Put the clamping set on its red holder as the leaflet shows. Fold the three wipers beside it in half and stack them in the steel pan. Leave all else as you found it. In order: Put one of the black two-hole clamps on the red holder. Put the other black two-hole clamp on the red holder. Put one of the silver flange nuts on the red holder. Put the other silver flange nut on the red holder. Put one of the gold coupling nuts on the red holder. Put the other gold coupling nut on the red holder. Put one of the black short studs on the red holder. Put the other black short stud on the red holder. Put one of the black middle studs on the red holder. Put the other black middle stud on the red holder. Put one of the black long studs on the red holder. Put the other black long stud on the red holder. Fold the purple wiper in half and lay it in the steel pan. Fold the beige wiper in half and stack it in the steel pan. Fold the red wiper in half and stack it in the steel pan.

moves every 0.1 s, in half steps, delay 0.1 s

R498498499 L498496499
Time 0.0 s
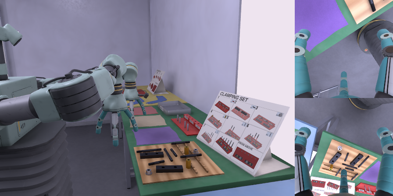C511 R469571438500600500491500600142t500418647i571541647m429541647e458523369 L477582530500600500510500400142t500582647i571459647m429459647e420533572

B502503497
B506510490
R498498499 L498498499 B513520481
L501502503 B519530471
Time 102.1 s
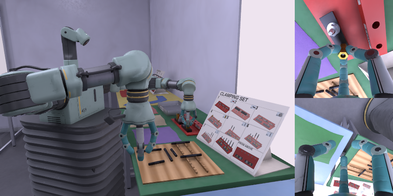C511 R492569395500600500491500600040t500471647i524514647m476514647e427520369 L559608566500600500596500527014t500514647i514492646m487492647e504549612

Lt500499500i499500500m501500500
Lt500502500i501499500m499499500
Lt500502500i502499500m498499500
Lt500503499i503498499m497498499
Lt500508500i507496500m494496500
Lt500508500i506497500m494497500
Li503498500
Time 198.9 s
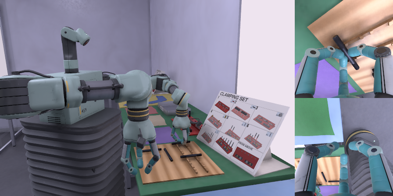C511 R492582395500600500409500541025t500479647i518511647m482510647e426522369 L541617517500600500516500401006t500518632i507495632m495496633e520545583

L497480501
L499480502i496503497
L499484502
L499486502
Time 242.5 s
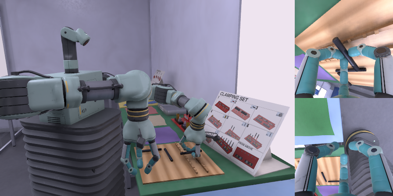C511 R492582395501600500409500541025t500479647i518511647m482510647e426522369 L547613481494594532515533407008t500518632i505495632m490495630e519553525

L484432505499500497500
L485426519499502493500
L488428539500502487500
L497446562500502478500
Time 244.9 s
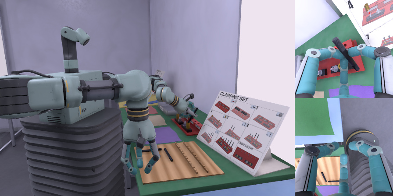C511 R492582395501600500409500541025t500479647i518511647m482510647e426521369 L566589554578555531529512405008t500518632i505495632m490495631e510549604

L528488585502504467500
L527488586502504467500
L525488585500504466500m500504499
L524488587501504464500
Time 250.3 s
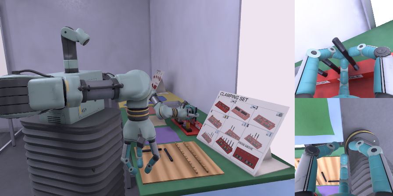C511 R492582396500600500409500541025t500479647i518511647m482510647e426521369 L577599591594514530530501405008t500518632i505495632m490495631e489556625

hold
hold
L496498498
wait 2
L497496501
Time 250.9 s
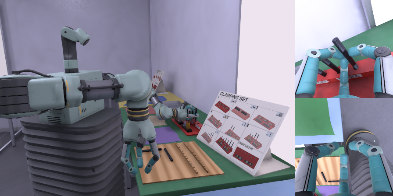C511 R492582396500600500409500541025t500479647i518511647m482510647e426521369 L577600591594514530530501405008t500518632i505495632m490495631e490556625

hold
hold
hold
Lt500494496i498505497m500503499
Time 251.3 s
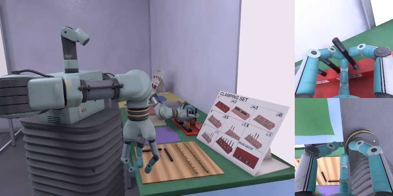C511 R492582396500600500409500541025t500479647i518511647m482510647e426521369 L577600591595514530530501405008t500518632i505495632m490495631e489556625

Lt500498499i499502499m500501500
Lt500501500i501500500m499500500
Lt500502500i502499500m498499500
Lt500503500i503499500m497498500
Lt500504499i504498500m496498500
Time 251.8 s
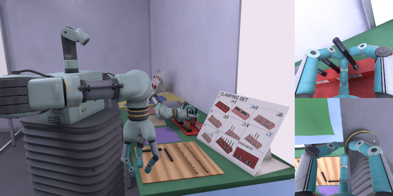C511 R492582396500600500409500541025t500479647i518511647m482510647e426521369 L577600591594514530530501405011t500520633i506494632m489494631e489556625

Lt500505500i512495500m494496501
Lt500502500
L498498499t500498500
hold
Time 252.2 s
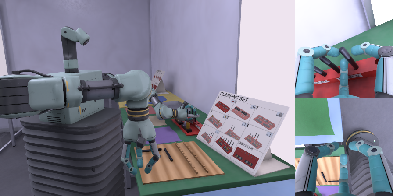C511 R492582396500600500409500541025t500479647i518511647m482510647e426521369 L577600591594514530530500405025t500524632i516490632m483491632e489556625

Lt500497500
hold
hold
hold
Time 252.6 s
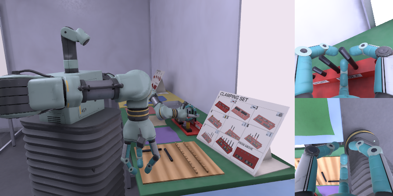C511 R492582396500600500409500541025t500479647i518511647m482510647e426521369 L577600591594514530530500405025t500521632i518489632m482490632e490556625

hold
L492484498t500501500m499499500
L485468494
L473446491
L467436485499500502500
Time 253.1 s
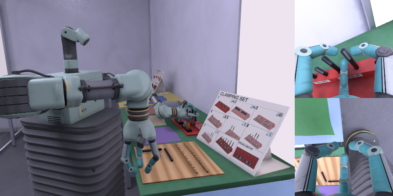C511 R492582396500600500409500541025t500479647i518511647m482510647e426521369 L576598590595514530530501405027t500522632i518489632m482489632e489556626

L466438471497500510500
L470450455495500518500
L477470440495502527500e524484483
L483488433492502532500e536486474
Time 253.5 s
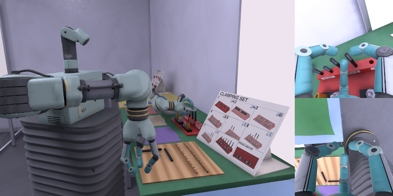C511 R492582396501600500409500541025t500479647i518511647m482510647e426521369 L571589586594519529530500405027t500522632i518489632m481489632e487552628

L484500428493504535500
L482504427490504536500
L476504426493504535500
L469504425490502536500
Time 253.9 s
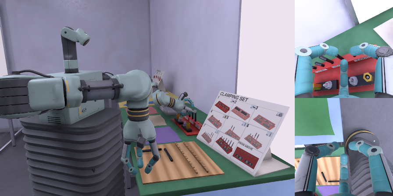C511 R492582395500600500409500541025t500479647i518511647m482510647e426522369 L568589573588540526528502404027t500522632i518489632m481489632e493550623

L464502422493502535500
L460504420492502537500
L454504419492502537500
L450506419490502536500
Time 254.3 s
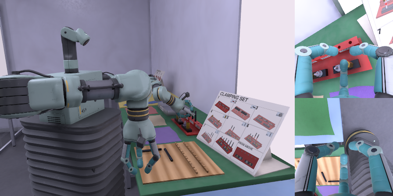C511 R492582395500600500409500541025t500479647i518511647m482510647e426522369 L562591559578559522526503403027t500522632i518489632m481489632e501549616

L445504419491502534500
L442504422491504534500
L438504425493504535500
L435504425491502534500
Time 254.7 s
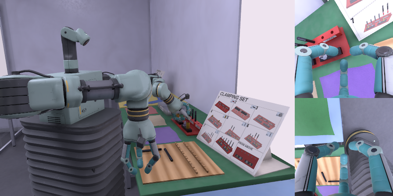C511 R492582395500600500409500541025t500479647i518511647m482510647e426522369 L553593545565574517523503403027t500522632i518489632m481489632e509547606

L432506428492502532500
L431506430492502532500
L430506431492502532500
L429504433492502532500
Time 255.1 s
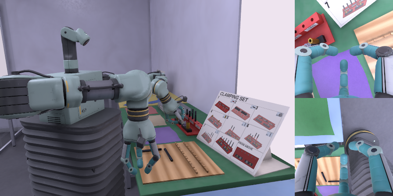C511 R492582395500600500409500541025t500479647i518511647m482510647e426522369 L541594533549586513521502402027t500522632i518489632m481489632e515543596

L425504436493502530500
L424504438493502530500
L422504438493502530500
L422506441493502530500
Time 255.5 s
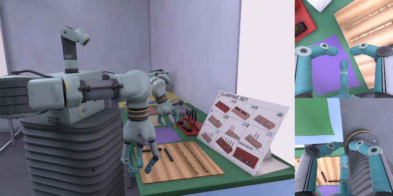C511 R492582395500600500409500541025t500479647i518511647m482510647e426522369 L530596523535593509520502402027t500522632i518489632m481489632e519539587

L422504443493502530500
L421506445491502529500
L421506445491502529500
L420510447492504528500
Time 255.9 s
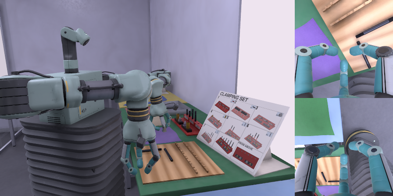C511 R492582395501600500409500541025t500479647i518511647m482510647e426522369 L515597511516599504519501402027t500522632i518489632m481489632e522538577

L428524453493502526500
L438544463495502522500
L460560477
L481564490
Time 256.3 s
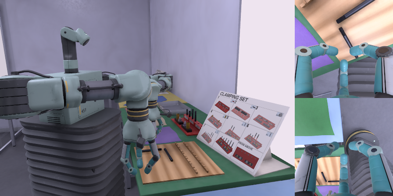C511 R492582395501600500409500541025t500479647i518511647m482510647e426522369 L503603503502600501517501401027t500522632i518489632m481489632e524542569

L494554499
L498540504
L498522504
hold
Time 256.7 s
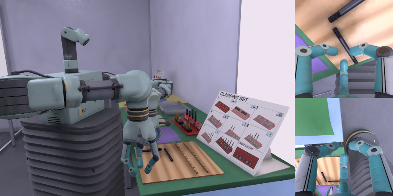C511 R492582395501600500409500541025t500479647i518511647m482510647e426522369 L501612502500600501517500401027t500522632i518489632m481489632e523551568

hold
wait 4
L500498504
hold
hold
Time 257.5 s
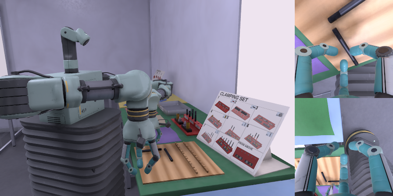C511 R492582395501600500409500541025t500479647i518511647m482510647e426522369 L501613502501600500517500401027t500522632i518489632m481489632e523553568

hold
hold
L497500501499500502500
L497502501
L497506501
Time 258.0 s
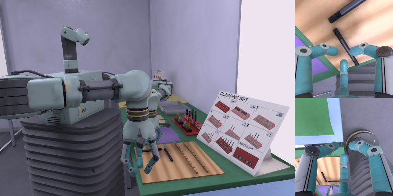C511 R492582395501600500409500541025t500479647i518511647m482510647e426522369 L501613502500600500517500401027t500522632i518489632m481489632e523553569

L499508502
L499510502
L496510503
L496512503500502500500
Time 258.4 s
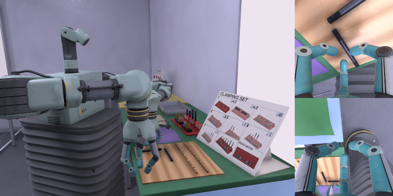C511 R492582395501600500409500541025t500479647i518511647m482510647e426522369 L501614502500600500517500401027t500522632i518489632m481489632e523554569

L496512503
L497512501
L499510502
L499510502
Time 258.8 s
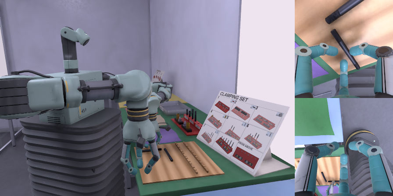C511 R492582395501600500409500541025t500479647i518511647m482510647e426522369 L501617502500600500516500401027t500522632i518489632m481489632e522556569

L499512502
L499512502
L499512502
L499510502
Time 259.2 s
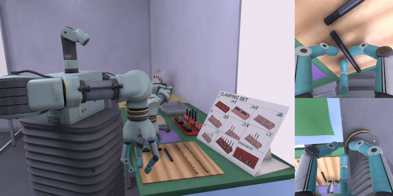C511 R492582395501600500409500541025t500479647i518511647m482510647e426522369 L501619502500600500516500401027t500522632i518489632m481489632e522558569

L497508501
L497506501
hold
L499498502i500500501
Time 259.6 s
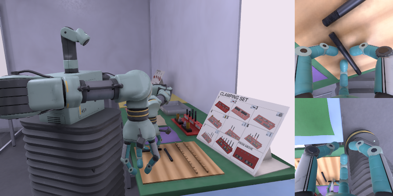C511 R492582395501600500409500541025t500479647i518511647m482510647e426522369 L501621502500600500516500401027t500522632i518489632m481489632e521560569

Lt500500501m500500501
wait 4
Lt500496500i497503500m504502500
Lt500495500i496503500m504503500
Li496503500m504503500
Lt500496500i496502500m504503500
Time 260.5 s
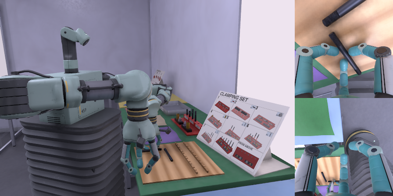C511 R492582395501600500409500541025t500479647i518511647m482510647e426522369 L501621502500600500516500401021t500518633i516491633m484490633e522560569

Lt500501500i496502500m504502500
L496500503i496503500m500500499
Li496503500m499500500
Lt500501500i496503500
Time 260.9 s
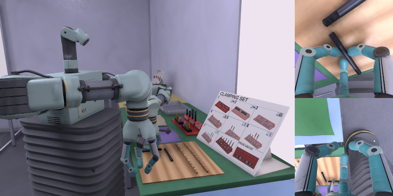C511 R492582395501600500409500541025t500479647i518511647m482510647e426522369 L501621502500600500516500401016t500517633i513492633m487492633e522560569

Li496503500
Lt500498499i499501499m502501499
Lt500495498i497502497m505502497
Lt500493496i495503495m507504495
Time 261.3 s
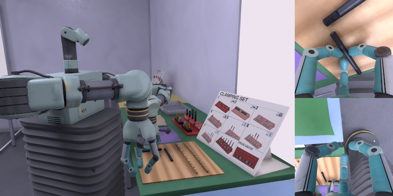C511 R492582395501600500409500541025t500479647i518511647m482510647e426522369 L501621502500600500516500401014t500519633i509494633m486492633e522559569

Lt500494497i495504496
L499498502m504503498
L499498502t500495498i496504497
hold
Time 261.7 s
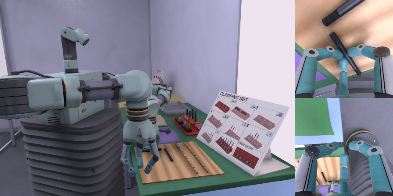C511 R492582395501600500409500541025t500479647i518511647m482510647e426522369 L501621502500600500516500401008t500517632i507494630m491493630e521560569

L499500502
hold
hold
L499498502t500493497i495505496m504504497
L499496502t500493496i495506495m505505496
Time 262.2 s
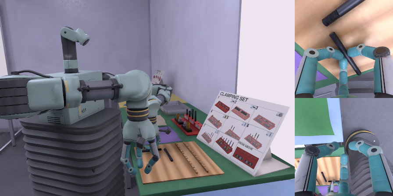C511 R492582395501600500409500541025t500479647i518511647m482510647e426522369 L501621502500600500516500401008t500517632i506494630m491493630e521560569

L499494502t500492496i494506495m506505496
L499492502
L499488502498500499500
L497486501
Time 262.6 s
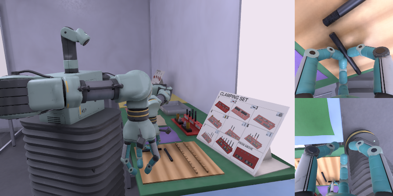C511 R492582395500600500409500541025t500479647i518511647m482510647e426522369 L501620502500600500516500401007t500516632i506494631m493493630e522559569

L499486502
L499486502
L499486502
L499486502
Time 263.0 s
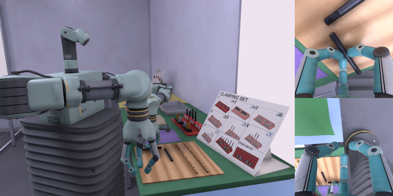C511 R492582395501600500409500541025t500479647i518511647m482510647e426522369 L501618502500600499516500401007t500516632i506494631m493493630e522558569

L497488501
L497490501
L497490501
hold
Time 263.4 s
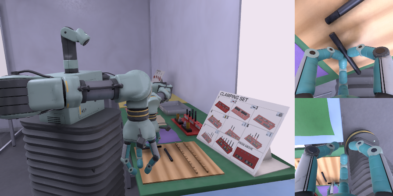C511 R492582395501600500409500541025t500479647i518511647m482510647e426522369 L501617502500600499516499401007t500516632i506494631m493493630e522556569

hold
hold
hold
L502484505i493507494m505506495
L505468507
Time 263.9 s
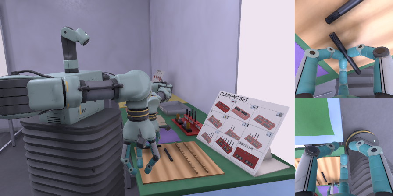C511 R492582395501600500409500541025t500479647i518511647m482510647e426522369 L501616502500600500516500401007t500516632i506494631m493493630e522556569

L511448510
L514434512
L521422516501500498500
L528420519500500496500
